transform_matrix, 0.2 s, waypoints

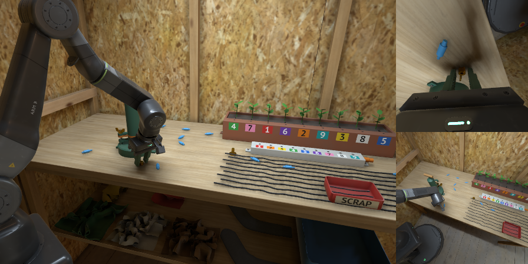R 515 43 877, 2 41 -91, -100 6 1, 28. Base. Camera 32 -677 1341, 69 62 -38, 67 -74 0
matrix: -0.056 -0.998 0.017 0.515 -0.912 0.058 0.405 0.043 -0.406 0.007 -0.914 0.877; gripper: 0.028
base: 0.000 0.000 0.000

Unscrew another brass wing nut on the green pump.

matrix: -0.068 -0.997 0.027 0.515 -0.909 0.073 0.410 0.040 -0.410 0.003 -0.912 0.884
